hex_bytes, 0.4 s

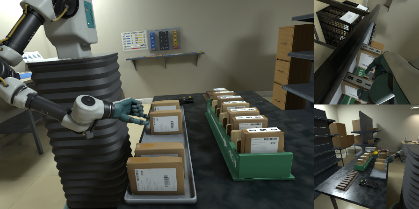R -66 280 688, 91 41 -7, 8 -1 100, 22, tips 15 21 124, 15 73 125, 6 43 74, -10 40 66, -21 39 59. Base. Camera 1093, -3 31 95, 100 9 0

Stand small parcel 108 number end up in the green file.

8197FF8CB800800800D4B7FD8317FF8017D2801800800800800800800800800800800800800
